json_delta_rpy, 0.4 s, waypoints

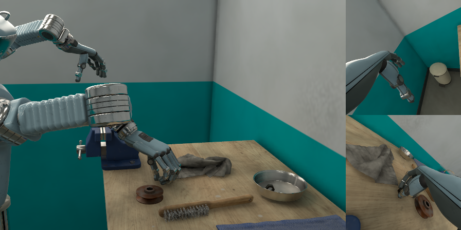R 367 -464 16, 0 0 -100, 21 -98 0, 13, tips 16 74 127, 25 105 127, 6 102 128, -11 101 123, -28 103 106. L 534 -13 252, 0 0 -100, -100 0 0, 108, tips 16 -23 126, 25 -155 127, 6 -155 127, -11 -156 122, -28 -156 103. Camera -475 -1027 500, 81 51 -27, 54 -84 3

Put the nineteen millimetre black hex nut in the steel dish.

{"right": {"position": {"x": -0.1, "y": -0.8, "z": -1.6}, "rotation": {"roll": 0.1, "pitch": 0.2, "yaw": 0.0}, "grip": 0.00, "thumb": {"thumb_x": -0.1, "thumb_y": 2.6, "thumb_z": -0.3}, "index": {"index_x": -0.5, "index_y": -2.5, "index_z": -0.8}, "middle": {"middle_x": 0.0, "middle_y": -1.1, "middle_z": -0.1}, "ring": {"ring_x": 0.0, "ring_y": -1.9, "ring_z": 0.0}, "little": {"little_x": 0.1, "little_y": -0.2, "little_z": 0.0}}, "left": {"position": {"x": 0.5, "y": -0.5, "z": -0.3}, "rotation": {"roll": 0.1, "pitch": -0.1, "yaw": 0.0}}}
